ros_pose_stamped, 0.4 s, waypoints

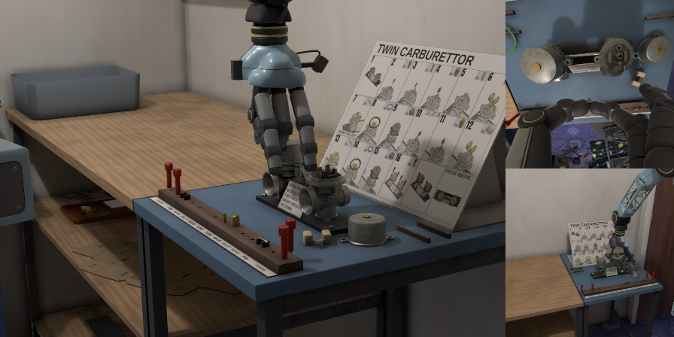R 687 109 925, -1 1 -100, -33 -95 0, 0, tips 0 -13 159, 30 94 176, 0 9 160, -30 100 175. Base. Camera -172 -953 1232, 59 77 -24, 79 -62 -3
pose: {position: {x: 0.6866, y: 0.1091, z: 0.9246}, orientation: {x: -0.986, y: 0.165, z: 0.004, w: 0.002}}
gripper: {position: 0.0000}
thumb: {thumb_x: 0.0000, thumb_y: -0.0134, thumb_z: 0.1586}
index: {index_x: 0.0303, index_y: 0.0943, index_z: 0.1758}
middle: {middle_x: 0.0000, middle_y: 0.0094, middle_z: 0.1604}
ring: {ring_x: -0.0303, ring_y: 0.0999, ring_z: 0.1745}
base: {forward: 0.0000, left: 0.0000, turn_left: 0.000}

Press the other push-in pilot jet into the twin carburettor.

pose: {position: {x: 0.7512, y: 0.0446, z: 0.9359}, orientation: {x: -0.995, y: 0.103, z: 0.001, w: 0.001}}
thumb: {thumb_x: 0.0000, thumb_y: -0.0075, thumb_z: 0.1553}
index: {index_x: 0.0303, index_y: 0.0944, index_z: 0.1758}
middle: {middle_x: 0.0000, middle_y: 0.0005, middle_z: 0.1555}
ring: {ring_x: -0.0303, ring_y: 0.0994, ring_z: 0.1748}
base: {forward: -0.0001, left: 0.0000, turn_left: 0.000}
